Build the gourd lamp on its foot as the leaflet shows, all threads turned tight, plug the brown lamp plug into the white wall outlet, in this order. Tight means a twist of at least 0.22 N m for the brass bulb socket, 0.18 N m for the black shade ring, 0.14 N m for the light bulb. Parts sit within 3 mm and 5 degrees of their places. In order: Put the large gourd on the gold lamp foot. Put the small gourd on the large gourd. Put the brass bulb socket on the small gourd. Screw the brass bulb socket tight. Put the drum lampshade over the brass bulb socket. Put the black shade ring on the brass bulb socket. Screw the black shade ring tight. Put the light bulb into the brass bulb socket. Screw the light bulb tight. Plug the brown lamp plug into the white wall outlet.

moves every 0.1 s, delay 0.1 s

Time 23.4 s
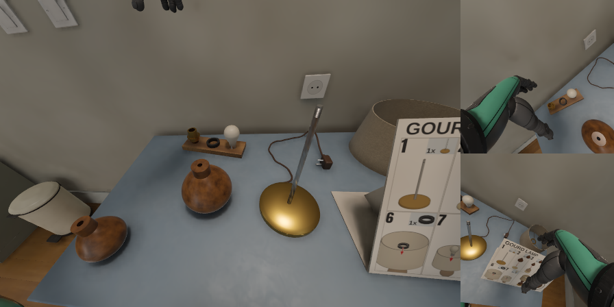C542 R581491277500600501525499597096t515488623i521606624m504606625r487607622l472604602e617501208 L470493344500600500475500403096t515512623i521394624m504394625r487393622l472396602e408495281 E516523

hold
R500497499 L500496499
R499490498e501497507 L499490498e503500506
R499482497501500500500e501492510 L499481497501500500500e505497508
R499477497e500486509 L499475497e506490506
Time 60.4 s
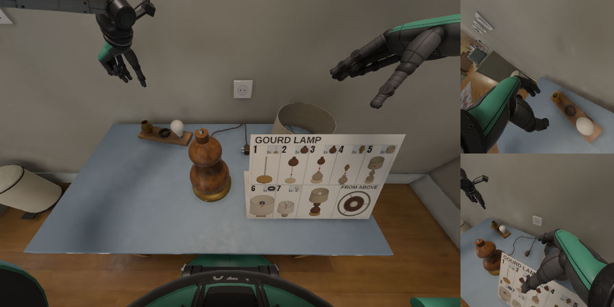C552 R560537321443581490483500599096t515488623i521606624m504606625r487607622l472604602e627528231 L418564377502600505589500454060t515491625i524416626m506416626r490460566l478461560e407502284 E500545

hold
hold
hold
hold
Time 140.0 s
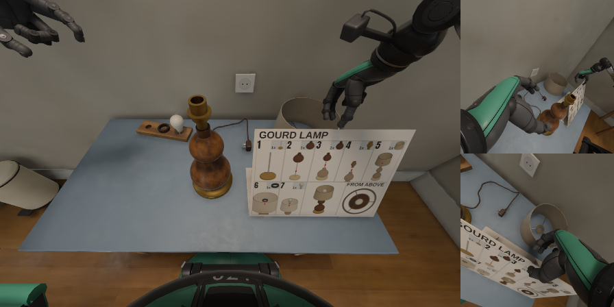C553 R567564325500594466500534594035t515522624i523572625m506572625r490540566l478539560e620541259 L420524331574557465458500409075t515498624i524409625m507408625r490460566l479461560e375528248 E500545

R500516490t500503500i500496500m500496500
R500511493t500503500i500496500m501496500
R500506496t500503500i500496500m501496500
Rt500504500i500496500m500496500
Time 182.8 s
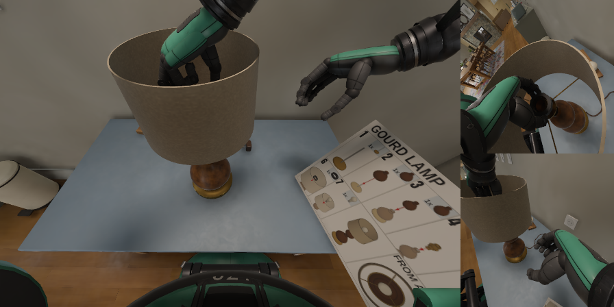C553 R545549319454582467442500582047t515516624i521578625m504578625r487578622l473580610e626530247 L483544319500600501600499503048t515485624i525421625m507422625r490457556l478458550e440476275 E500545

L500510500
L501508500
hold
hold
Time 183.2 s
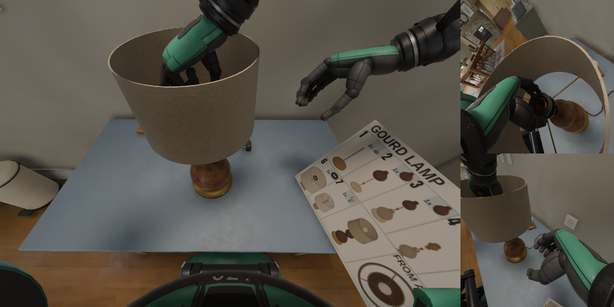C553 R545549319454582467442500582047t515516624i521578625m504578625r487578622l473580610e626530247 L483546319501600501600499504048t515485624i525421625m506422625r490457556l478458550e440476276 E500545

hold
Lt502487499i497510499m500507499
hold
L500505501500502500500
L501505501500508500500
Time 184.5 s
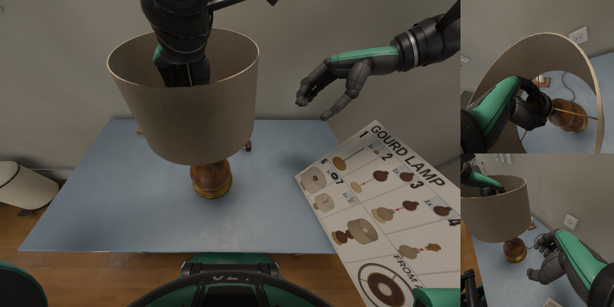C553 R545549319453582467442500582047t515516624i521578625m504578625r487578622l473580610e626530247 L484548319501600498534498406044t513483624i523421625m506426625r490457556l478458550e414481270 E500545

L498500499501557499500t503488499m500502500e451536486
L498501500500556499500
L498500500500555499500
L499500501500554499500
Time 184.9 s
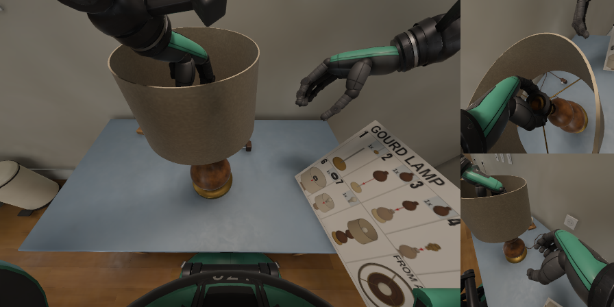C553 R545549319454582467442500582047t515516624i521578625m504578625r487578622l473580610e626530247 L484548318499600498454498411044t514483624i524421626m506426625r490457556l478458550e394495265 E500545

L499500501500553499500e488539510
L498500501500554499500
L498501502499555499500
L499500501499557500500
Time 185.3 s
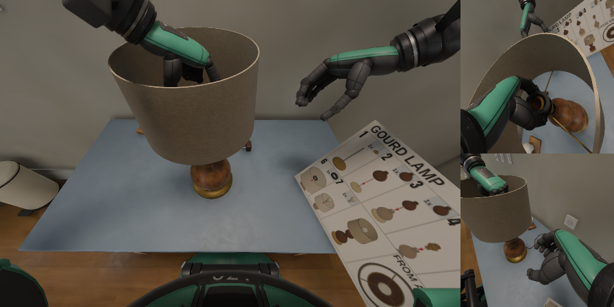C553 R545549319454582467442500582047t515516624i521578625m504578625r487578622l473580610e626530247 L483548318498600500405498468044t515483625i524421626m506426625r490457556l478458550e389510268 E500545

L499501501499557500500t499488497m500501499
L499500501499558499500e532508533
L500500501499558500500
L501500501499558500500t500490499m500502500
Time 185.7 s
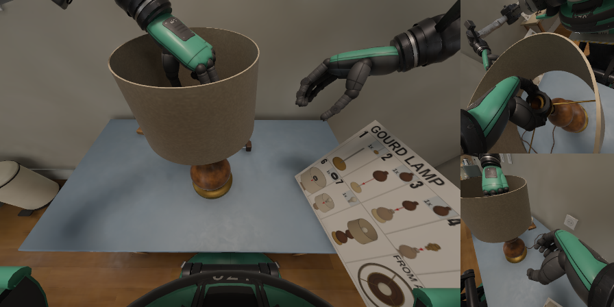C553 R545549319454582467442500582047t515516624i521578625m504578625r487578622l473580610e626530247 L482548319499600501412498547043t514482624i524421626m506425625r490457556l478458550e398516280 E500545

R500500500500500501500 L501500501499557500500e545497527
L501500500499557501500
L500499500500556501500i500510499m500505499e543486516
Re500501500 L501500500499553501500t500497500m500504499e541464504
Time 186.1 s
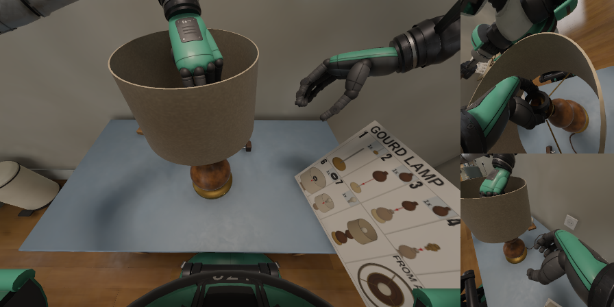C553 R545549319453582467442500582047t515516624i521578625m504578625r487578622l473580610e626530247 L483549319500600502474498596036t515477624i523424625m506427625r490457556l478458550e415516292 E500545

L502499500500552501500t499504501i500503500m500498501e542441492
L502498501500554501500r500501503l501502503e543437482
L501498501500546501500r500502505l501502505e535455484
L500499501500525501500i500502500m500498500r500502509l501502508
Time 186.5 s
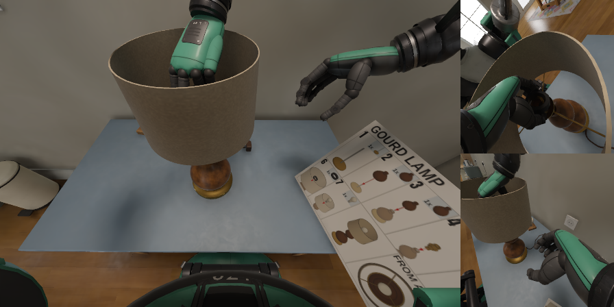C553 R545549319453582467442500582047t515516624i521578625m504578625r487578622l473580610e626530247 L483549319501600502547498588040t515480624i524424626m506427625r490458558l479459552e431497290 E500545

L499499501500508501500t500501500
Li500504499l500501504
Li500504499r500500502
Li500504499
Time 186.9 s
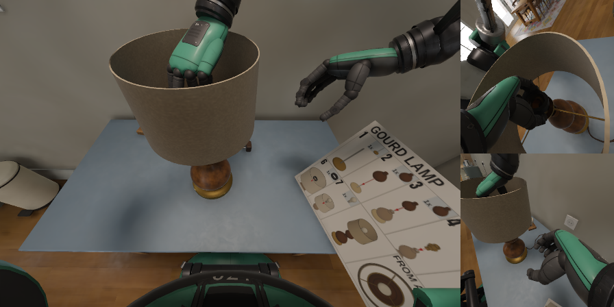C553 R545549319453582467442500582047t515516624i521578625m504578625r487578622l473580610e626530246 L483549319500600501559499581041t515481625i524423626m506425625r490459565l479461559e436492288 E500545

Li500504500
Lt500503500i499502500m500498500
Lt500508500i499496500m500492500
L501500500500501500500t500513500i499488500m500487500
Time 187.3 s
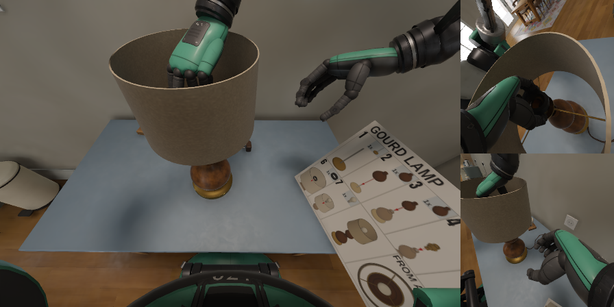C553 R545549319453582467442500582047t515516624i521578625m504578625r487578622l473580610e626530247 L483549319500600501558499581044t515482625i524423626m506424625r490460566l479461560e435492288 E500545

L501500500i499487499
Li500492500
Li500498500
L499500500500501500500
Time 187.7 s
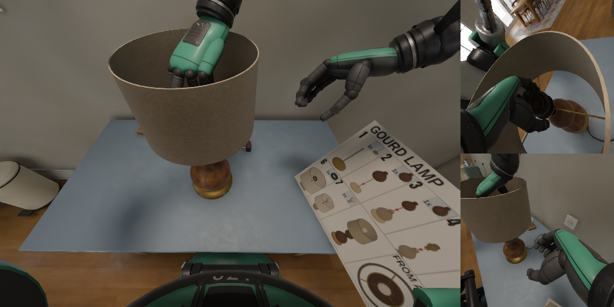C553 R545549319453582467442500582047t515516624i521578625m504578625r487578622l473580610e626530247 L483549319500600501559499581068t515494625i523410625m506412625r490460566l479461560e436492288 E500545

hold
hold
L500499500500498498500
L499498500500496496500e494498497
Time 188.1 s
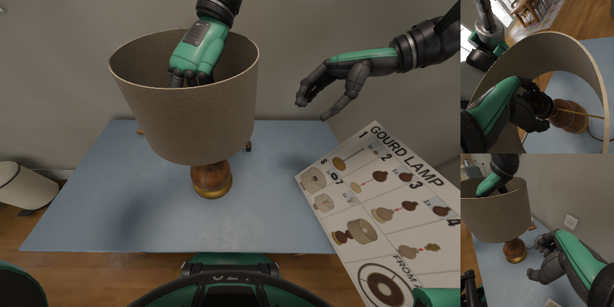C553 R545549319453582467442500582047t515516624i521578625m504578625r487578622l473580610e626530246 L483549319500600501560499580068t515495624i523411626m506412625r490460566l479461560e436492288 E500545

L498497500499495492500
L497496499498494489500
L497496500498493487500
L496497500498492487500
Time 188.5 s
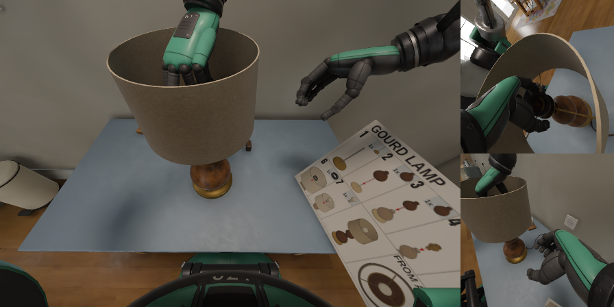C553 R545549318453582467442500582047t515516624i521578625m504578625r487578622l473580610e626530246 L483547319513599500553493585068t515495625i523411626m506412625r490460566l479461560e431492287 E500545

L497496499498493486500e476504495
L497496499498493486500e476507496
L497496499498493487500e475513498
L497498500498493488500
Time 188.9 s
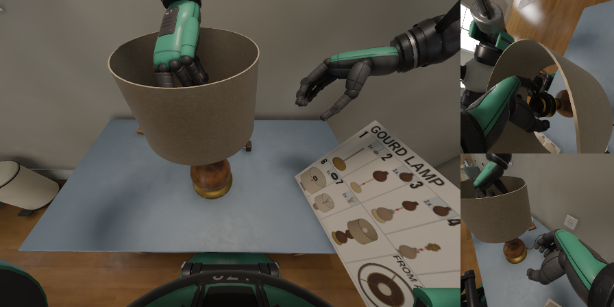C553 R545549319453582467442500582047t515516624i521578625m504578625r487578622l473580610e626530246 L482546319532595500541486590068t515495625i523411626m506412625r490460566l479461560e421494285 E500545

L498497500498495490500
L499498500498497493500e488510499
hold
L499500500500499499500
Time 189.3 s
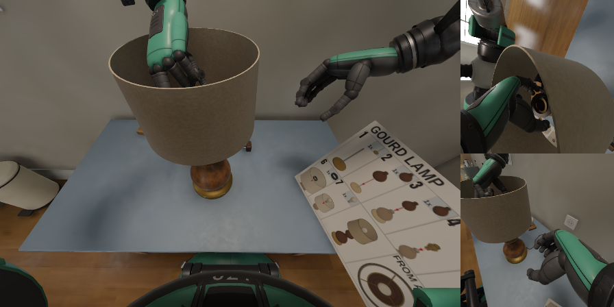C553 R545549319453582467442500582047t515516624i521578625m504578625r487578622l473580610e626530246 L482545319543590500533484593068t515495625i523411626m506412625r490460566l479461560e414499285 E500545

hold
hold
L500500500499500501500t500498500i500502500m500502500
L501500500498501502500t500495500i500504500m500505500
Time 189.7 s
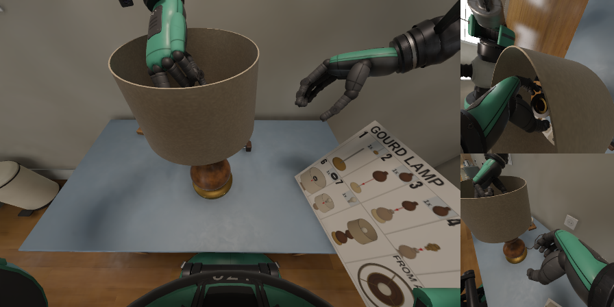C553 R545549319453582467442500582047t515516624i521578625m504578625r487578622l473580610e626530247 L482545319543590501533484593068t515495625i523411626m506412625r490460566l479461560e413500285 E500545

L501500501497501504500i500504500
L502500501495501506500t500496500i500504500m500505500
L502500502494501507500t500496500i500505500m500505500
L502501502494502507500t500496500m500505500
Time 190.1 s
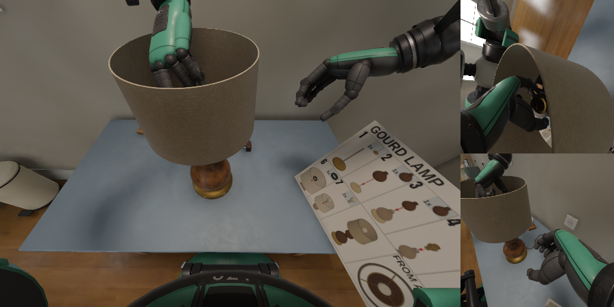C553 R545549319453582467442500582047t515516624i521578625m504578625r487578622l473580610e626530247 L482545319538593495535491593057t515490625i523416625m506418625r490460566l479461560e416500286 E500545

L501501502495502506500t500496500i500505500m500505500
L501501501495501506500t500501500i500505500m500501500
L501500501496501504500t500498500i500501500m500502500e513496502
L501500501498501503500t501492500i500503500m500504499r500500498l500499498e511493500
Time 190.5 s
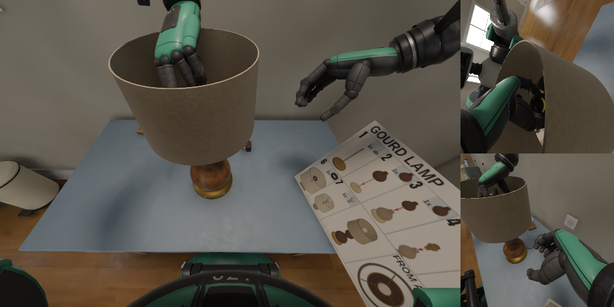C553 R545549319453582467442500582047t515516624i521578625m504578625r487578622l473580610e626530247 L482546320529595487537502593053t515488625i523420626m506421626r490460566l479461560e423501290 E500545

L500500501t501486498i500506499m500507498r500500497l501500497
Lt501487498l501500497
Lt500486498i499509499m500510498r500500497l501500497
Lr500500497
Lt501486498l500500498
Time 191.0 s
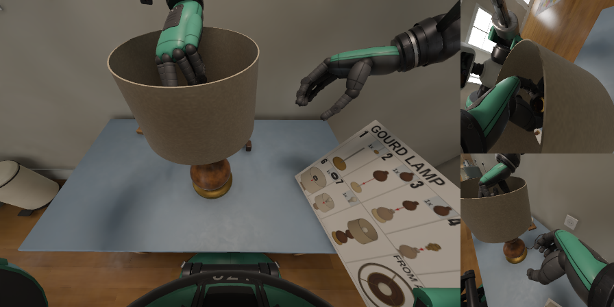C553 R545549319453582467442500582047t515516624i521578625m504578625r487578622l473580610e626530246 L482545320527595486538503593049t515485624i524420625m506421625r490460563l479461556e425499289 E500545

Lr500500497l500500498
hold
Lr500500497l500499498
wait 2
L501499500500500502500r499499499l500499499
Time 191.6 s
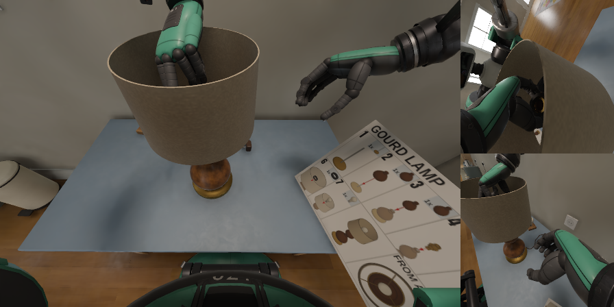C553 R545549319453582467442500582047t515516624i521578625m504578625r487578622l473580610e626530246 L482545320527595486538503593049t515485624i524421625m506421625r491460558l479460552e425499289 E500545

L501498500501500504500e506495499
L502499499503500505500e507491498
L503500499504500506500r500499499l500499499
L502500499504500506500
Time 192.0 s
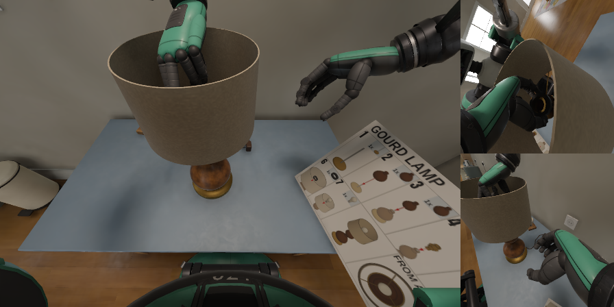C553 R545549319453582467442500582047t515516624i521578625m504578625r487578622l473580610e626530246 L483545320522597488537503593049t515485624i524420625m506422625r490459557l478459552e427497289 E500545

L502501499503500506500
L502502499503500507500r500498499
L502503499503500507500
L503504499504500507500
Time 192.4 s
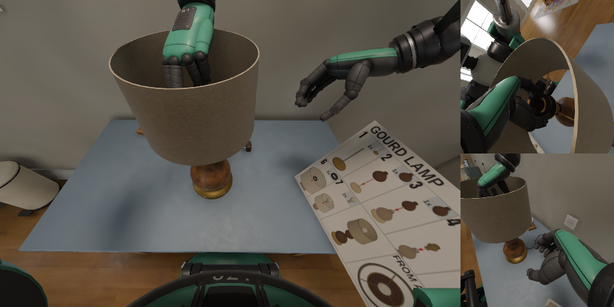C553 R545549319453582467442500582047t515516624i521578625m504578625r487578622l473580610e626530247 L483546319512599493537502593049t515486624i524421625m506422625r490457556l478458551e430495289 E500545

L503505500504500507500
L502505500504500507500
L502505500504500507500
hold
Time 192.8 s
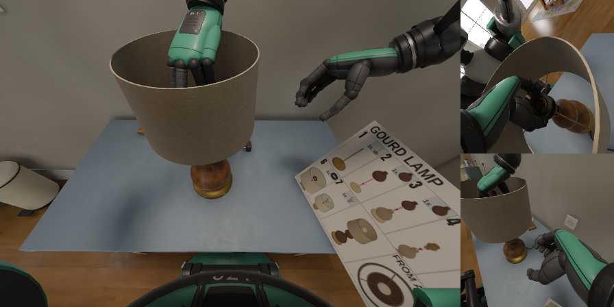C553 R545549319453582467442500582047t515516624i521578625m504578625r487578622l473580610e626530247 L483546319503600498537501593049t516486624i524421625m506422625r490457556l478458551e433494289 E500545

L501505501
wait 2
L501504501500499500500t499493500i500504500m500504500
L501503501t499500500i500500501m500501500
L501502501500499500500t500501500i500499500m500499500
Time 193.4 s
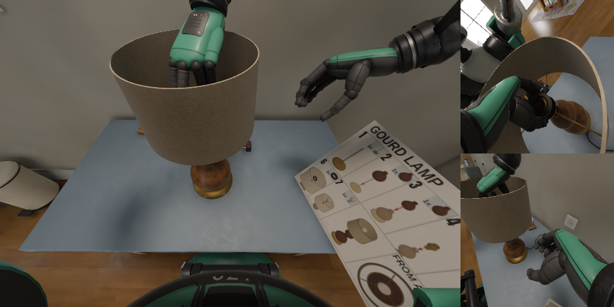C553 R545549319453582467442500582047t515516624i521578625m504578625r487578622l473580610e626530247 L483546319500600499537500593049t516486624i524421625m506422625r490457556l478458551e434493289 E500545

L501500501t500502500i500499500m500499500
L500500500500499500500t500502500i500498499m500499500e501497498
L500500500t500503500i500498500m500498500
L500499500500497500500t500508500i499492500m500491500r500502504l500501503
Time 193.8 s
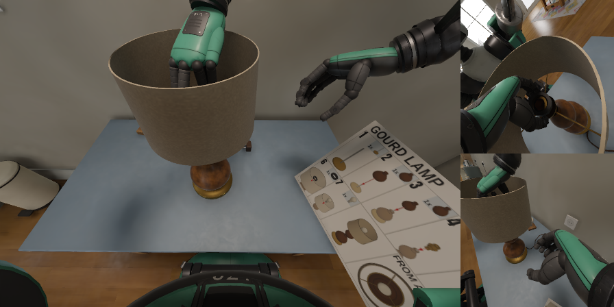C553 R545549319453582467442500582047t515516624i521578625m504578625r487578622l473580610e626530246 L483546319500600499536501593054t516488624i524418626m506419625r490457556l478458551e434493288 E500545

L500498500500492500500t500508500i500492500m500489500r500501503
L499498500500474500500m500493500r500502507l501502506
L499497500500456500500r500500504l500501503
L499496500500446500500r500500504l500500503e457517497
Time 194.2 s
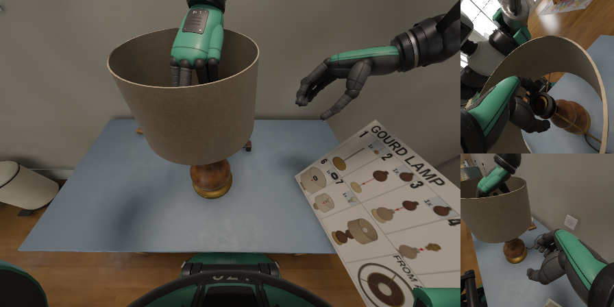C553 R545549319453582467442500582047t515516624i521578625m504578625r487578622l473580610e626530246 L483546319500600500520500598071t516496624i524410625m507409625r490458560l478460554e432493288 E500545

L499496500500443500500r500500502l500500502e447528496
L499497500500442499500t499500500r500500502e443533491
L499498499500442499500e446529484
L499498499500442499500r500501501l501500501
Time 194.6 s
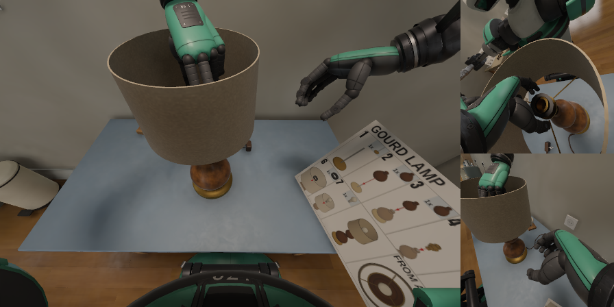C553 R545549319453582467442500582047t515516624i521578625m504578625r487578622l473580610e626530246 L483545319499600500444499583072t515497624i524410625m507409625r490459564l478460558e413502285 E500545

L500499499500442499500r500501501
L501498499500442499500e465491463
L501499499500443499500r500500501l500501501
L500499499501445499500r500500501
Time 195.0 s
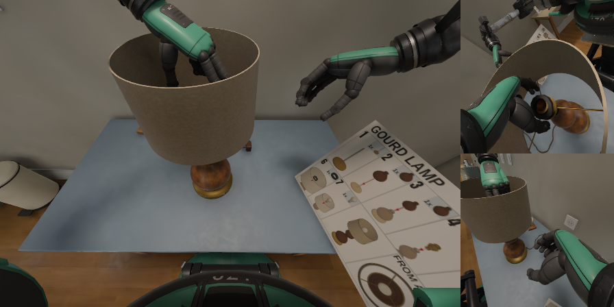C553 R545549319453582467442500582047t515516624i521578625m504578625r487578622l473580610e626530246 L483544319499600500401499515072t515497624i524410625m507409625r490460565l479460559e396504274 E500545

L500499499501447499500e490479470
L501499500500448500500
L501499500500449500500
L501500499501449500500e515471490
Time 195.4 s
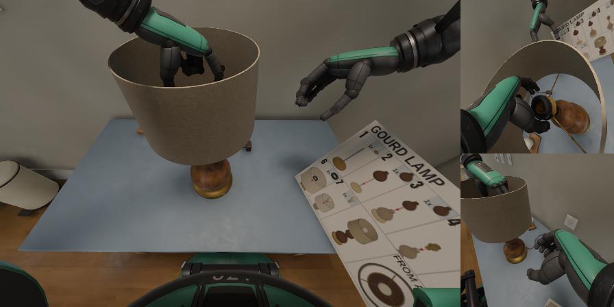C553 R545549319453582467442500582047t515516624i521578625m504578625r487578622l473580610e626530247 L483544319500600499419499442072t515497624i524410625m507409625r490460566l479461560e391496262 E500545

L500500500501449501500e518481505
L500499500501447501500e524488519
L500499501501445501500
L501499501501443501500e545479522
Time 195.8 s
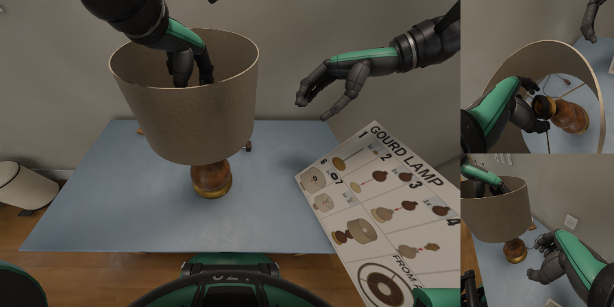C553 R545549319453582467442500582047t515516624i521578625m504578625r487578622l473580610e626530247 L483545319500600499479499402072t515497624i524410625m507409625r490460566l479461560e398488263 E500545

L502499500500442501500
L501500499500442501500
L501499499500443501500
L500500499500452501500e546488508
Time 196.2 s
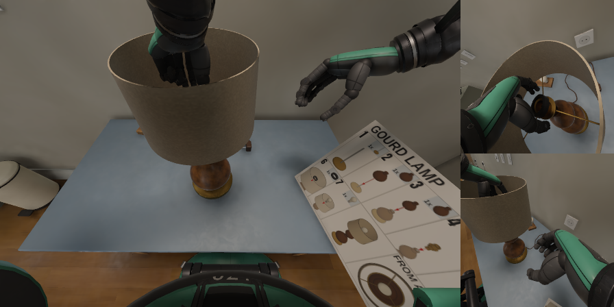C553 R545549319453582467442500582047t515516624i521578625m504578625r487578622l473580610e626530246 L483544319501600500557499418072t515497624i524410625m507409625r490460566l479461560e417479271 E500545

L500500500500472501500
L500499500
hold
hold
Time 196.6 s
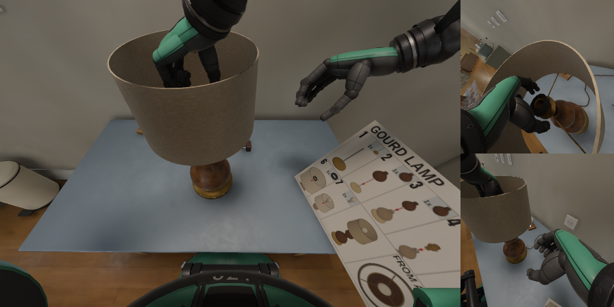C553 R545549319453582467442500582047t515516624i521578625m504578625r487578622l473580610e626530246 L483544319500600500587500451072t515497624i524410625m507409625r490460566l479461560e429476273 E500545

R500500500 L499500500499499498500t500495500i500504500m500505500
L499501500498498496500i500505500
L498501500496497493500t500495500i500505500m500505500
L496501500495496490500t500495500i500505500m500505500
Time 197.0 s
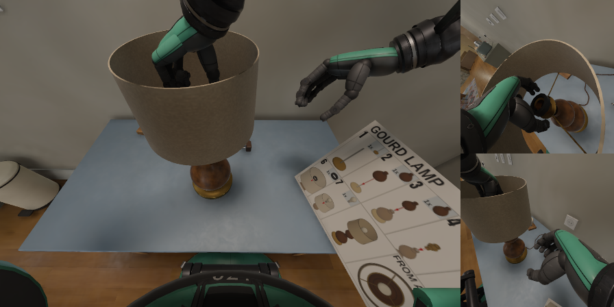C553 R545549319453582467442500582047t515516624i521578625m504578625r487578622l473580610e626530246 L483545319503600499588497452065t515493624i524413625m506413625r490460566l479461560e428477273 E500545

L495502501494495488500i500505500m500505500
L495503501494495488500t500496500i500505500m500505500
L496503500494495488500t500496500i499500500m500499500
L497502500494495488500t500496500i500499500
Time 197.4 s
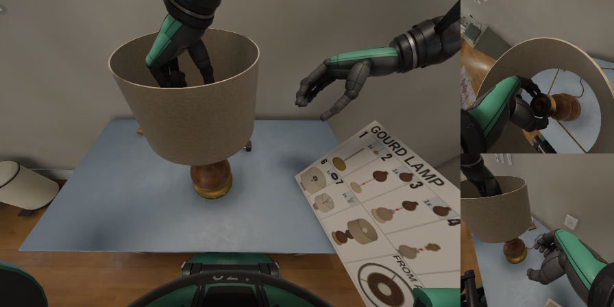C553 R545549319453582467442500582047t515516624i521578625m504578625r487578622l473580610e626530246 L482545319519598492589480459055t515488624i524418625m506418625r490460566l479461560e421480274 E500545

L497501500496496490500t500496500i500498500
L497501500497497494500t500501500i500501500m500500501
L499501499498498497500t501494500i500504500m500504500r500500499l500500499e497500498
Lt501487499i499507500m500507499r500500497l501500497
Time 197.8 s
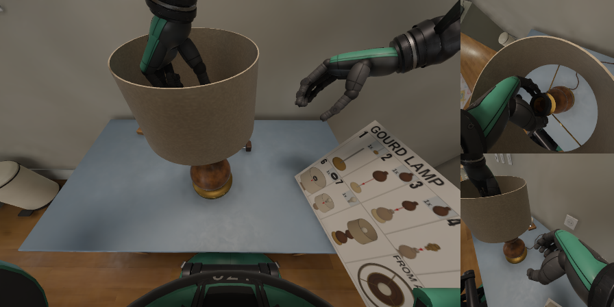C553 R545549319453582467442500582047t515516624i521578625m504578625r487578622l473580610e626530246 L482546319533594487587465466055t515487624i524417625m507416625r490460566l479461560e415484274 E500545

Lt501482497i499508499m500508498
L499500500i499508499r500500497l501499497
Lt501482497i499510499m500508499r500500497l501500497
Ll500500498
